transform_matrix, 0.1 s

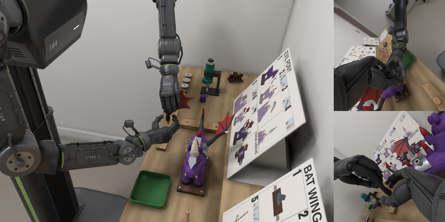R 374 114 165, 0 100 0, 100 0 0, 30, tips 12 18 104, 20 61 105, 5 61 105, -8 34 55, -18 33 49. L 375 124 197, 18 -5 -98, -9 99 -7, 3, tips 14 -32 104, 17 -50 105, 4 -46 105, -10 -43 101, -23 -44 91. Base. Camera 538 -635 796, -17 77 -62, 97 23 2
right matrix: 0.000 1.000 -0.003 0.374 0.002 0.003 1.000 0.114 1.000 0.000 -0.002 0.165; gripper: 0.030; thumb: 0.012 0.018 0.104; index: 0.020 0.061 0.105; middle: 0.005 0.061 0.105; ring: -0.008 0.034 0.055; little: -0.018 0.033 0.049
left matrix: -0.980 -0.087 0.180 0.375 -0.098 0.994 -0.055 0.124 -0.174 -0.071 -0.982 0.197; gripper: 0.003; thumb: 0.014 -0.032 0.104; index: 0.017 -0.050 0.105; middle: 0.004 -0.046 0.105; ring: -0.010 -0.043 0.101; little: -0.023 -0.044 0.091
base: 0.000 0.000 0.000

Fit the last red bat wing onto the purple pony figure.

right matrix: 0.000 1.000 -0.003 0.374 0.002 0.003 1.000 0.105 1.000 0.000 -0.002 0.166; ring: -0.008 0.034 0.054; little: -0.018 0.033 0.050
left gripper: 0.000; thumb: 0.014 -0.050 0.097; index: 0.017 -0.037 0.100; middle: 0.004 -0.041 0.102; ring: -0.010 -0.042 0.101; little: -0.024 -0.044 0.092
